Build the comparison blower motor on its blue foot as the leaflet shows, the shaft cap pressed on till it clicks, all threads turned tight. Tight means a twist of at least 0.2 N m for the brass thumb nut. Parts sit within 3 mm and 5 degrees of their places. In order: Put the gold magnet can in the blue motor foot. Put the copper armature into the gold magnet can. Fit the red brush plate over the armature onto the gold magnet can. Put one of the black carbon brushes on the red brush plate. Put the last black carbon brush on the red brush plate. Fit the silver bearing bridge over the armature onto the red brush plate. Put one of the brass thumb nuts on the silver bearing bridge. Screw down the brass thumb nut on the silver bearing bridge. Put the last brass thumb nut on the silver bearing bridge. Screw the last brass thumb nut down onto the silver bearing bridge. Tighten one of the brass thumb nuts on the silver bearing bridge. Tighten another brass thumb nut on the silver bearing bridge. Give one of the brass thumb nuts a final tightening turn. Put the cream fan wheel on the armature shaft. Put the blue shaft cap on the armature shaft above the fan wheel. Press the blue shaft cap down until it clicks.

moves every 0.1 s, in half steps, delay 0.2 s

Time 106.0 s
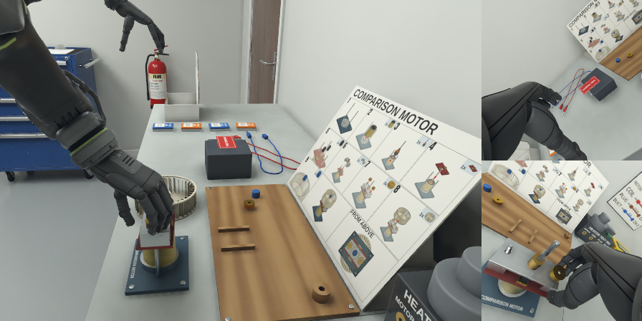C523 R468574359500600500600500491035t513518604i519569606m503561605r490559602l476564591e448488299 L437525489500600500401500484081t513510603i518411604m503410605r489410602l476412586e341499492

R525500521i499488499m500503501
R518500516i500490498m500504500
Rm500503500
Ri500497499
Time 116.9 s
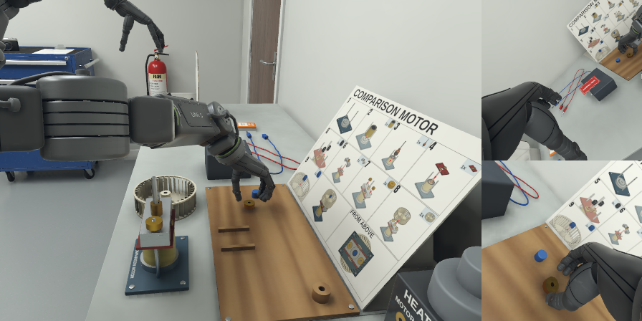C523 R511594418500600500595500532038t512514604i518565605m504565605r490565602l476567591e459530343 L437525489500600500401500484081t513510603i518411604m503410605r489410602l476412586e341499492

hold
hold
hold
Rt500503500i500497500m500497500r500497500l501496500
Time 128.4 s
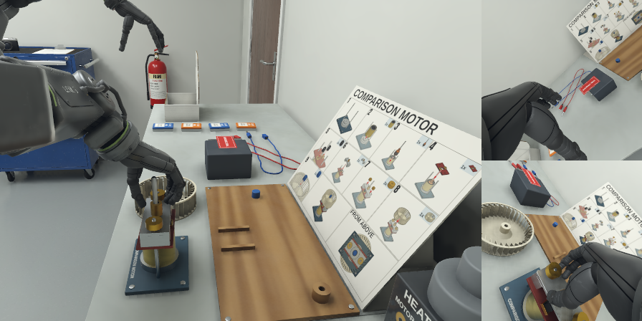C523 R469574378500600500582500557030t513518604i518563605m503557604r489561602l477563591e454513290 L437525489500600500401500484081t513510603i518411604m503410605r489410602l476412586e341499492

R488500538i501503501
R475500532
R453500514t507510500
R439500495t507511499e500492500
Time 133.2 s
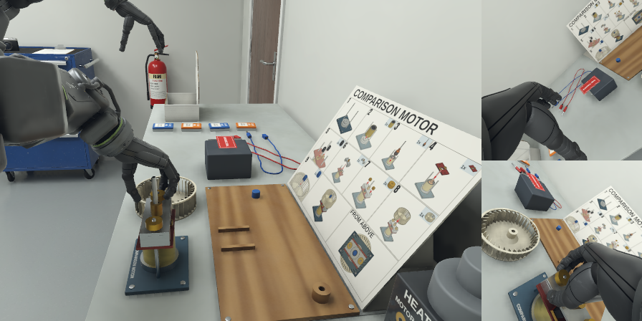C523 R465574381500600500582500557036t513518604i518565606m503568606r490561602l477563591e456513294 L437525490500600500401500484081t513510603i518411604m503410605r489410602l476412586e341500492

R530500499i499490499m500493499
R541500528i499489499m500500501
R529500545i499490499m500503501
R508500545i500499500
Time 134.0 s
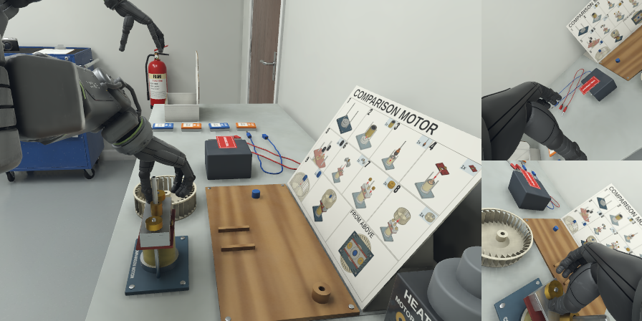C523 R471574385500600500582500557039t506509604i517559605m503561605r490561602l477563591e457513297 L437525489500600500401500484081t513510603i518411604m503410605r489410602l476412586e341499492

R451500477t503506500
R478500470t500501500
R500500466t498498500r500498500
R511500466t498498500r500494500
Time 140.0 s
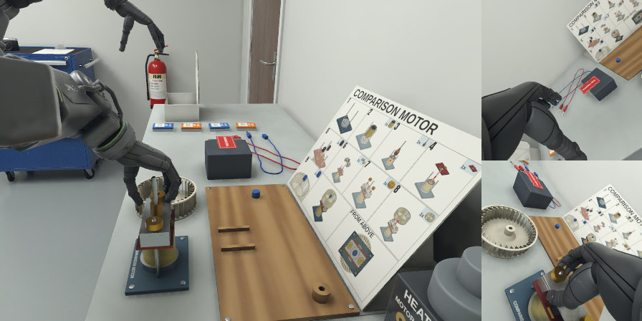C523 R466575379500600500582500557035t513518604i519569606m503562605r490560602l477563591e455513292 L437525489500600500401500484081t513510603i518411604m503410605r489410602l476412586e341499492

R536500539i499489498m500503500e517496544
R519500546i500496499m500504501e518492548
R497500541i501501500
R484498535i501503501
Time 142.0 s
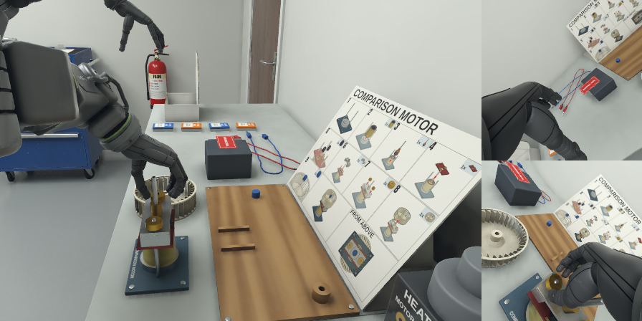C523 R469572382500600500590500543029t512519604i518561605m503561605r490562602l477563591e457511297 L437525489500600500401500484081t513510603i518411604m503410605r489410602l476412586e341499492

R502480475501538498500e487444521
R505484458500526500500e478446495
R508490437500514500500e469448467
R511494422e464460442
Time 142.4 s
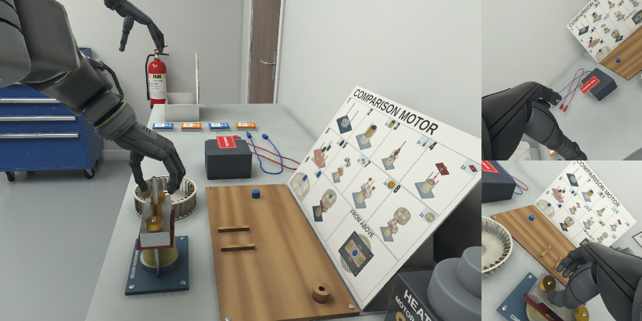C523 R469569380500600500598500519031t512518604i518561605m503561605r490562602l477563591e456501304 L437525489500600500401500484081t513510603i518411604m503410605r489410602l476412586e341499492

R512496413e464480425
R511502415500504500500
R507512435500514500500
R503524459498526499500
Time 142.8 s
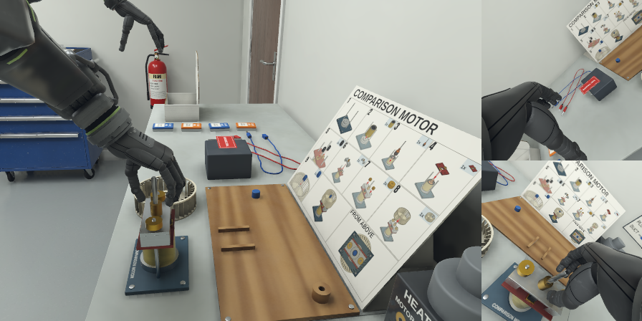C523 R471568368500600501599500515031t513518604i518561605m503561605r490562602l477563591e451494295 L437525489500600500401500484081t513510603i518411604m503410605r489410602l476412586e341499492

R500534481498536499500e514498528
R500536494498538499500e519490552
R499526497500530500500e512488546
R499514497
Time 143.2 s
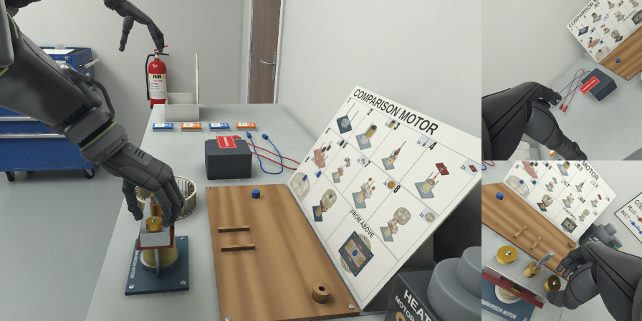C523 R472572361500600500600500501031t513518604i518561605m503561605r490562602l477563591e449496291 L437525489500600500401500484081t513510603i518411604m503410605r489410602l476412586e341499492

hold
hold
hold
hold
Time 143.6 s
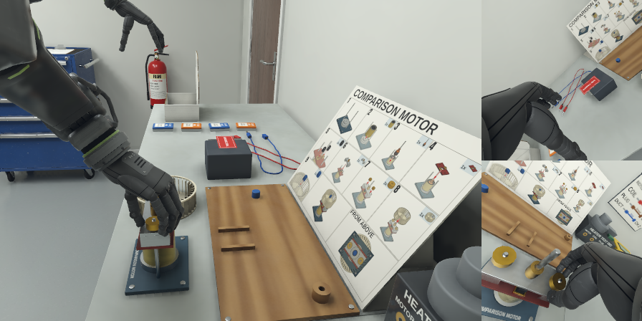C523 R472575361500600500600500491031t513518604i518561605m503561605r490562602l477563591e451495296 L437525489500600500401500484081t513510603i518411604m503410605r489410602l476412586e341500492

R481498525e503476543
R466498546e502458577
R467498536e496454570
R477498507m501497499e489464534
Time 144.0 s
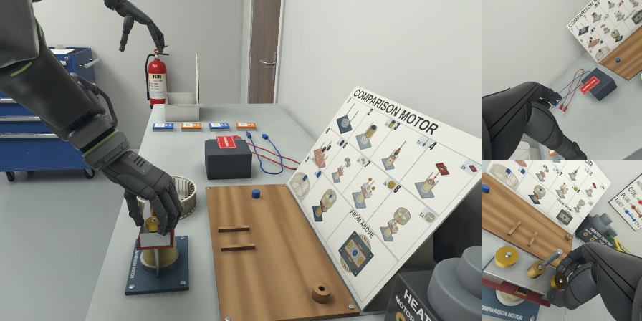C523 R471575363500600500600500491031t513518604i518561605m503561605r490562602l477563591e451494297 L437525489500600500401500484081t513510603i518411604m503410605r489410602l476412586e341500492

R483498482m501493498r501494500e486478498
R485500470m501492498r501491499
R487500464m500489498r501489499
R487500462m499486497r500490498
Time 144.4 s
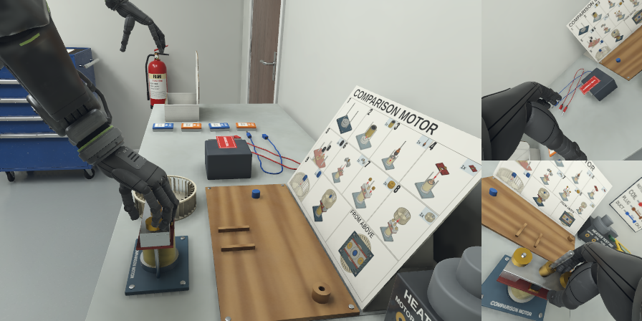C523 R468575365501600500600499491035t513518604i518561605m504569606r489569603l477563591e450487305 L437525490500600500401499484081t513510603i518411604m503410605r489410602l476412586e341499492

R487500462m499483497r500493499
R493500464i497492499m499483496r500501500
R523500476i497488499m500486496r500503501
R554500495i498485499m500497499r500504501
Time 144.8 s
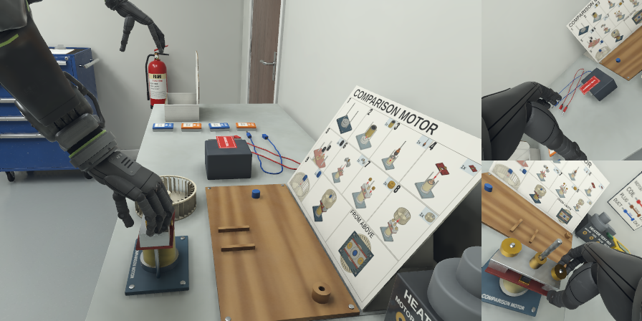C523 R467575360501600500600499491036t513518604i520571606m503562605r490557601l477563591e448487300 L437525489500600500401500484081t513510603i518411604m503410605r489410602l476412586e341499492

R556500514i499487499m500505502
R539500528i500496500m500508503e510502528
R519498533i501502500
R502498539i501505501
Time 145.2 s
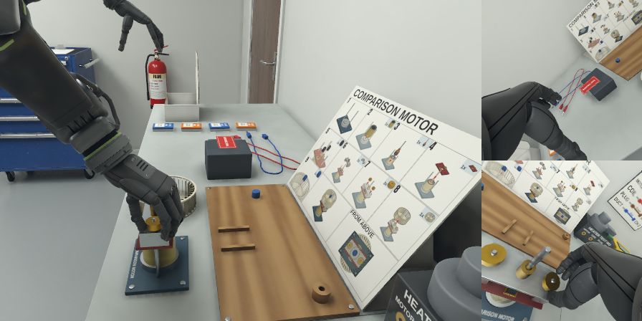C523 R474575359500600500600500491029t511515605i517557605m503556604r490561602l477563591e448489298 L436525489500600500401500484081t513510603i518411604m503410605r489410602l476412586e341499492

R472498539t507509500
R445500534t507511500i500502500
R443500513500500500500t503505500
R459498489t500501500
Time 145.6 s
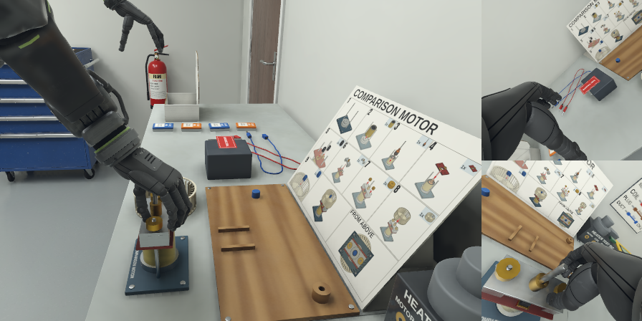C523 R473575365500600500600500491032t513516605i518561606m503561605r490561602l477563591e450488304 L437525489500600500401500484081t513510603i518411604m503410605r489410602l476412586e341500492

R479498474t499498500e493494483
R486500466t498498500r500490499e491494476
R485500461m499493498r500489498
R488500460m499489497r500489498
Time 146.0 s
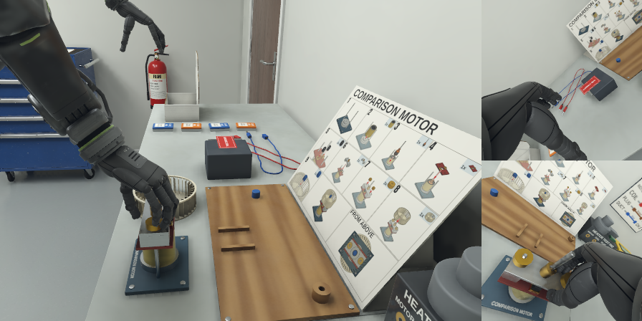C523 R468575365500600500600500491034t514518605i518561605m504568607r489569603l477563591e450487305 L437525490500600500401499484081t513510603i518411604m503410605r489410602l476412586e341500492

R488500460m499486497r501493498
R494502460i498493500m499484497r500499500
R522500471i497489499m499485496r500503501
R552500490i497485499m500490497r500504501
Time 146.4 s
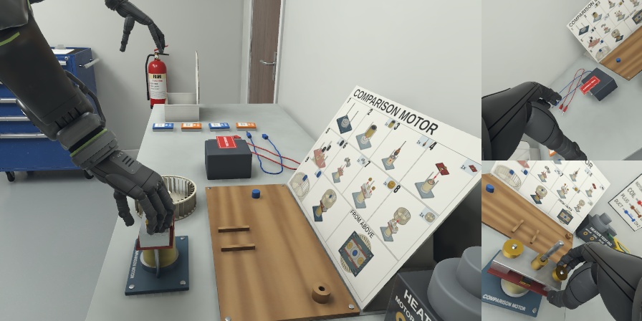C523 R468575361500600500600500492038t512518605i521571606m503567606r490557601l477563591e448487300 L437525490500600499401500484081t513510603i518411604m503410605r489410602l476412586e341500492

R555500512i498487498m500502501
R539500528i500497499m501506502
R520500536i500503500m500507502
R506498533501498498500t504505500i501505501
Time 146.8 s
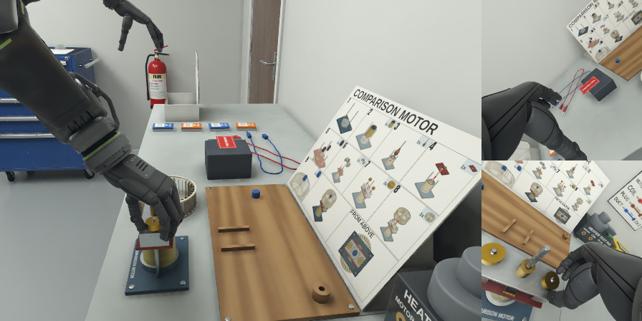C523 R474575359500600500600500491028t511516605i517557605m503556604r490561602l477563591e448489298 L436525489500600500401500484081t513510603i518411604m503410605r489410602l476412586e341500492

R489500513501484498500t509508500
R474500489501472498500t509511500
R473500479500474500500t505510499
Rt502507499
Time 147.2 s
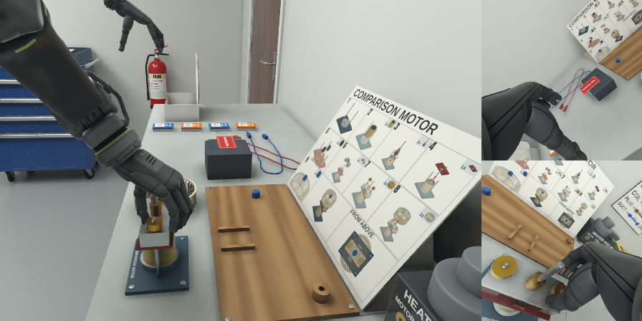C523 R474575363500600500600500495035t513514605i518561605m503561605r490561602l477563591e450489302 L437525489500600500401500484081t513510603i518411604m503410605r489410602l476412586e341500492

hold
Rt499503499
Rt498501500
Rt497500500
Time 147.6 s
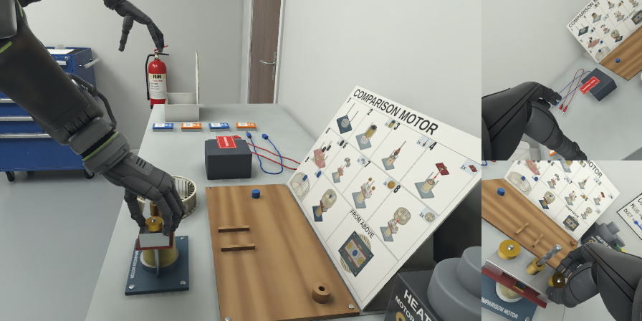C523 R472575361500600500600500504027t516521604i518561605m503561605r490561602l477563591e448489297 L436525489500600500401500484081t513510603i518411604m503410605r489410602l476412586e341500492

Rt497498500i500495500m500496500r500495500l500494500
Rt498498500
Ri500495500m500496500
Ri500495500m500496500r500495500l500495500
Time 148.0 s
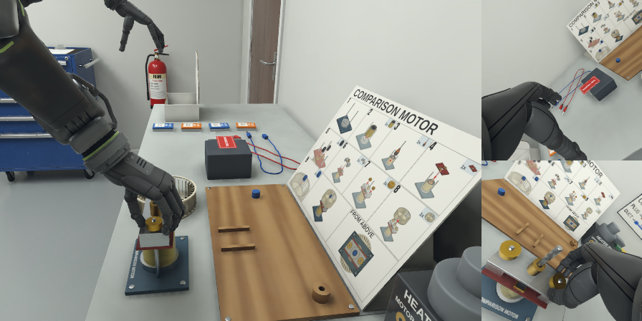C523 R472575361500600500600500504026t513520604i518559605m503559605r490559602l477560591e448489297 L437525489500600500401500484081t513510603i518411604m503410605r489410602l476412586e341500492

Rt500499500i500495500m500496500r500495500l500495500
Ri500499500m500496501r500495500l500495500
Rm500496500r500495500l500495500
Rm500495500r500495500l500496500
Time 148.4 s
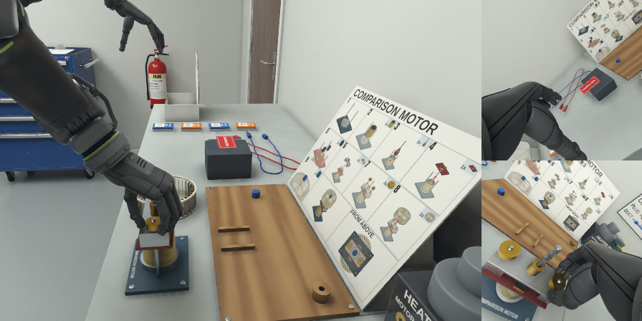C523 R472575361500600500600500504023t513519604i518555606m503554605r490553602l477553591e448489297 L437525489500600500401500484081t513510603i518411604m503410605r489410602l476412586e341500492

Rt500505500i500495499m500499499l500498500
Rt501519496i499488497m501495498
Rt503532488i499481493m501492496
Rt504535484i499479491m501490495
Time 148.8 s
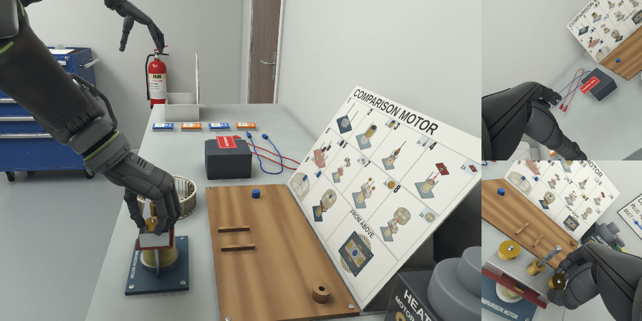C523 R472575361500600500600500504021t513520604i518554606m503553606r490548602l476549591e448489297 L437525489500600500401500484081t513510603i518411604m503410605r489410602l476412586e341500492

Rt503526489i499482493m500491496
R496500499
R496500499500508500500t503529487i497480492m501490496
R496498499500524500500t502525490i498482493m501491496
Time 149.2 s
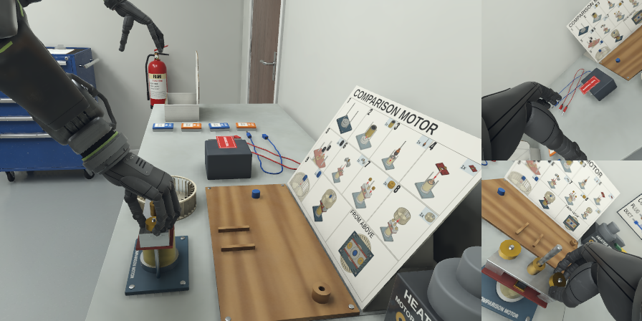C523 R472575361500600500600500504017t513524604i519554606m503553605r490547602l476549591e448489297 L437525489500600500401500484081t513510603i518411604m503410605r489410602l476412586e341500492

R497498497500538500500
R497500497500546500500t504529487i499480491m501489495e511496544
R497500497500548500500t506532484i499478490m501488494e504478558
R497498497500550500500t508535481i498476489m501486493e493462572
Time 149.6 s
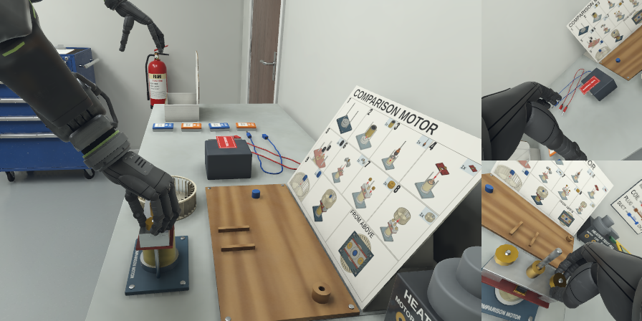C523 R472575361500600500600500491017t511524604i517554606m503554605r490547602l476549591e449489299 L437525489500600500401500484081t513510603i518411604m503410605r489410602l476412586e341500492

R497498497500550500500i494479490e490460575
R498498499500552500500t508528487i492483493m500487494e486462575
R499498497500542500500t509525490i495482493m501487495e486470561
R497498495500528500500t510529486i497479491m501486494
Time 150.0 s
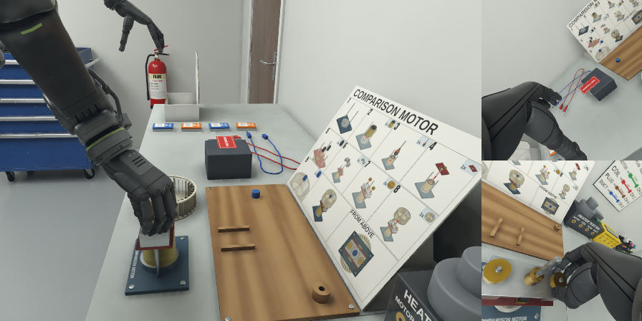C523 R471575362500600500593500464016t509525603i520553605m503555605r490547602l476549591e449485309 L437525489500600500401500484081t513510603i518411604m503410605r489410602l476412586e341500492

Rt510533483i497477489
R497498495500504500500t509535481i498475488m501486493
Rm502487494
R497498497
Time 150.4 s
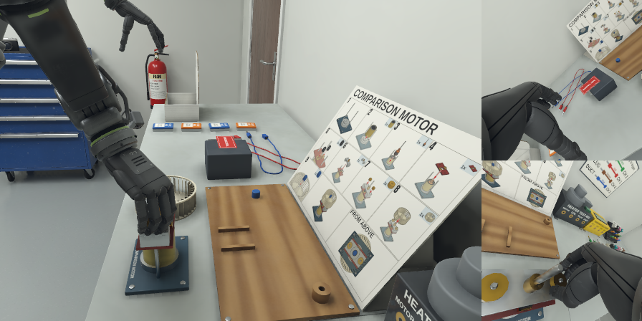C523 R472575361500600500586500450016t513525603i519554606m502553605r490547602l476549591e447481317 L437525489500600500401500484081t513510603i518411604m503410605r489410602l476412586e341500492

R499498497500498500500t506532484i497477490m502490496
R499498497500484500500t505524490i497481493m501492497
R499498497500468500500t504516495i497486495m500494498
R497498497500456500500t503509498i498490497m500496499
R499500497500452500500t502505499i498491497m500497499
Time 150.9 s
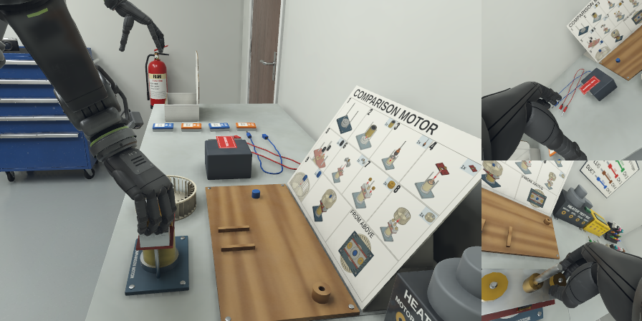C523 R472575361500600500587500451017t514524603i518554606m503553605r490547602l476549591e447481317 L437525489500600500401500484081t513510603i518411604m503410605r489410602l476412586e341500492

R496500499500450500500t500503499i499493498m501498499e502512450
R496500499502450501500t499502499i500494498m501499499e508530431
R496500499502450501500t497500500i500495499e512548418
R496498499502452501500i500495499m501499500e510556417
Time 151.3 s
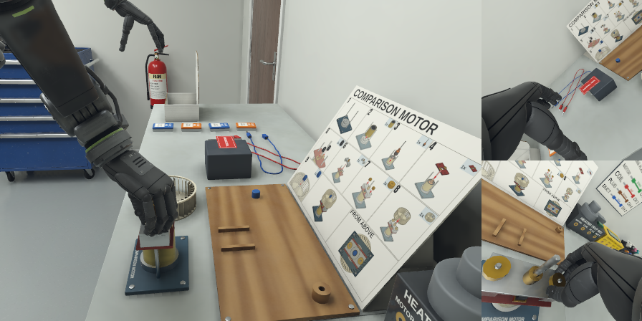C523 R472575361500600499597500476019t517522604i517555606m503553605r490547602l476549591e446481310 L437525489500600500401500484081t513510603i518411604m503410605r489410602l476412586e341500492

R496498499500466500500t496499500
Ri500496499m500499500
hold
R496500501
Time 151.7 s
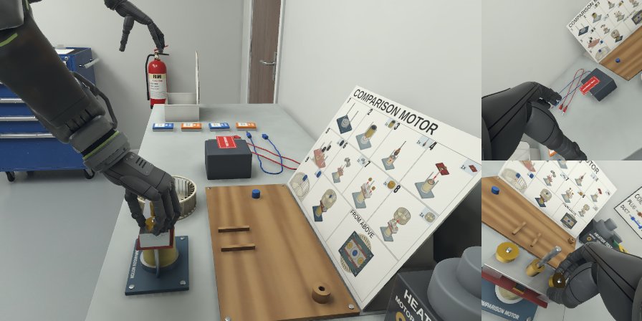C523 R472575361500600500600500501021t514521604i518555606m504554606r490547602l476549591e448488298 L437525489500600500401500484081t513510603i518411604m503410605r489410602l476412586e341500492

Ri500496499
hold
Rt501509498i500492497m500496498
Rt502524493i499484495m500492497
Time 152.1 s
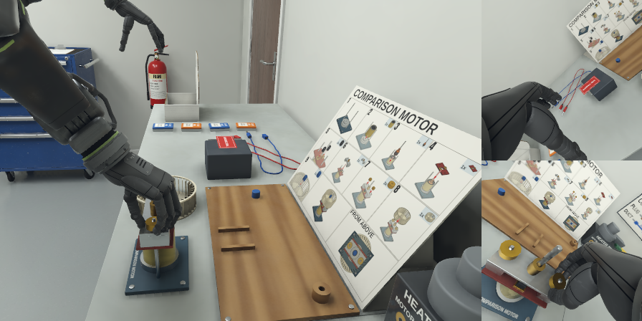C523 R472575361500600500600500505022t513520604i518555606m503554606r490547602l476549591e448489297 L437525489500600500401500484081t513510603i518411604m503410605r489410602l476412586e341500492

R496500499500508500500t504536483i499477490m501489495
R496498499500524500500t505537481i499475490m501488495
R499498497500538500500t504531486i499476491m501487495r500499500l500498500
R499500497500546500500t505528488i500477492m501487495r500498500
R497500497500550500500t506532485i501475490m501486495e505482556
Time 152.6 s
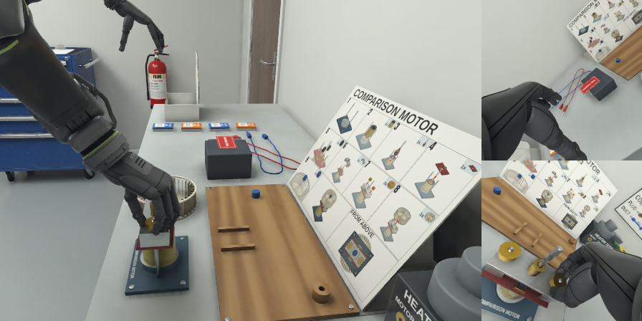C523 R471575361500600499600500498018t511524604i516555606m503554605r490547602l476549591e449489298 L437525489500600500401500484081t513510603i518411604m503410605r489410602l476412586e341500492

R497500497500550500500t507535482i500475489m500486494e495464572
R497500497500552500500t508538479i502472487m500485493e490458575
R497500497500552500500m500484493e486462575
R497500497500542500500t511537480e486470563
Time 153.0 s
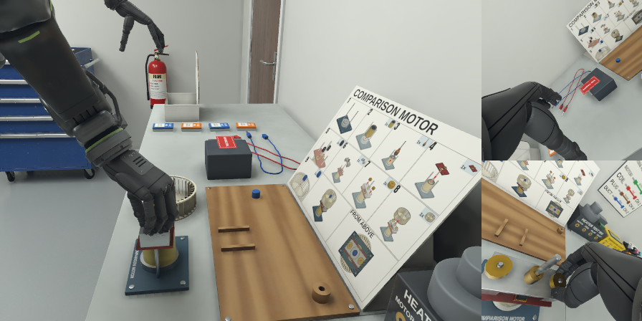C523 R472575361500600500596500471017t509524603i517554606m503554606r490546602l476547591e449487306 L437525489500600500401500484081t513510603i518411604m503410605r489410602l476412586e341500492

R499498497500526500500
hold
hold
Rt515536480m502486494
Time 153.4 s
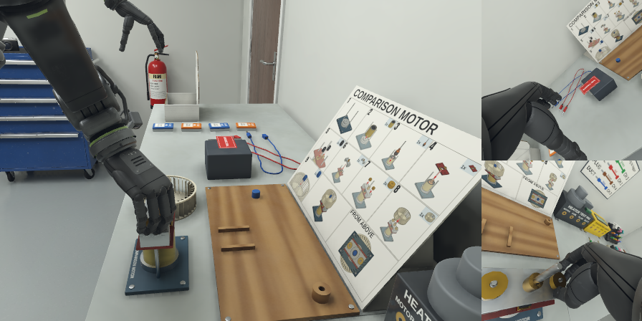C523 R472575361500600500587500451015t506525603i519554606m501552605r490545602l476547591e447481316 L437525489500600500401500484081t513510603i518411604m503410605r489410602l476412586e341500492

hold
Rt511530487i497479492m502490496
Rt504511497i499493498m501497499
Rt499500500i501500500m500501500r500501500l500501500
Rt499499500i502500500r500502500l500502500
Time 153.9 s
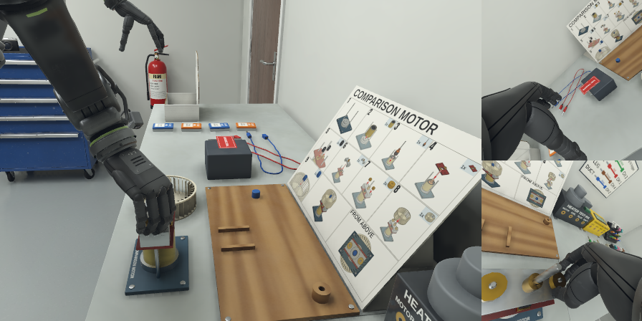C523 R472575361500600500587500450015t507525603i519554606m501552606r490545602l476547591e447481317 L437525489500600500401500484081t513510603i518411604m503410605r489410602l476412586e341500492

Rt499499499i501501499m500501499r500503500l500503500
Rt500498499i500502499m500502499r500503500l500503500
Rt501495499i500505499m500505499r500507500l500507500
Rt504494501i499507500m501508500r500512500l500512500
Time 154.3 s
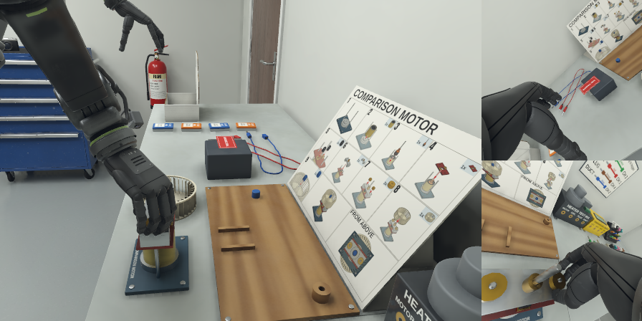C523 R471575361500600500587500450020t507522603i520556606m501554606r490547602l476549591e447481317 L437525489500600500401500484081t513510603i518411604m503410605r489410602l476412586e341500492

Rt504496501i498504500m501506500r500512500
Rt504498501l501508500
R499500497500498500500t503500501i499499500m501500500
R499494497500486500500
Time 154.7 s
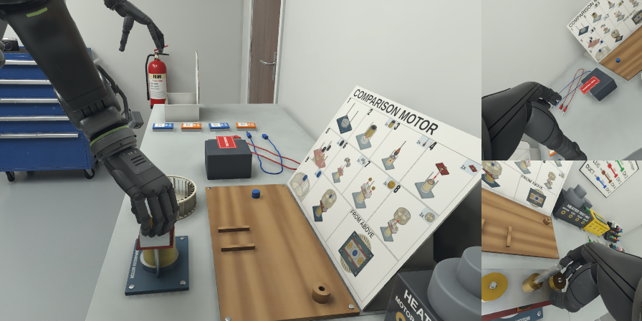C523 R471575361500600500586500450032t510517603i519562606m502561605r490558602l476560592e447481317 L437525489500600500401500484081t513510603i518411604m503410605r489410602l476412586e341500492

R497490497500470500500
R497484497500458500500
R497482497500454500500
R499482497502452501500
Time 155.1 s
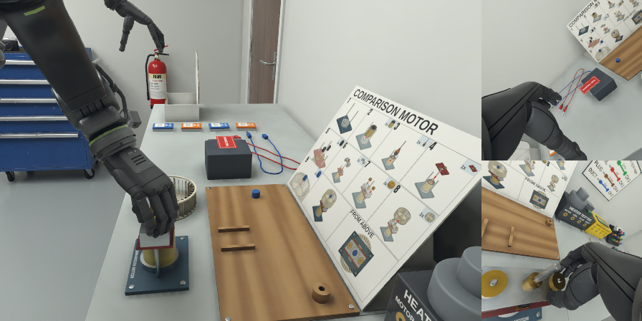C523 R471574361500600499590500456032t512517604i518561606m503561605r490562602l477563592e447480315 L437525489500600500401500484081t513510603i518411604m503410605r489410602l476412586e341500492

R498482499503452499500e496512436
R498484499503452499500e501526427
R498484499500452500500e504536423
R499486502500454500500e502538429
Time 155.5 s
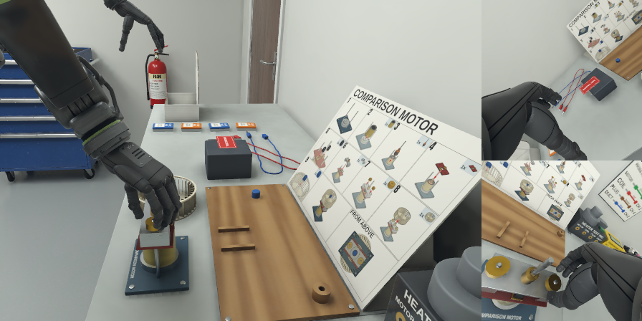C523 R471571361500600500598500481031t512517604i518561606m503561605r490562602l477563592e445479307 L437525489500600500401500484081t513510603i518411604m503410605r489410602l476412586e341500492

R498486508500458500500e502538442
R492490531500470500500
R490490556
R485494577
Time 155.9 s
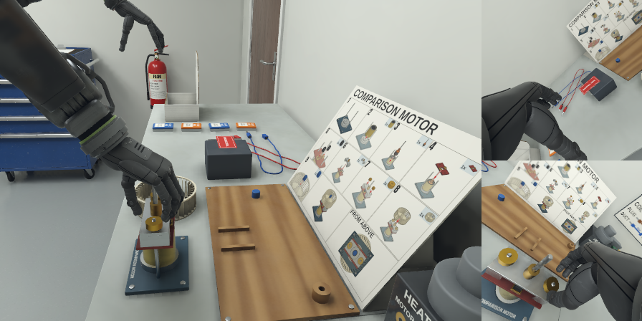C523 R471569362500600500600500508031t512517604i518561606m503561605r490562602l477563592e445485295 L437525489500600500401500484081t513510603i518411604m503410605r489410602l476412586e341500492

R485498585
R485502579502494501500
R487506565503488499500e515502562
R491512541503476499500
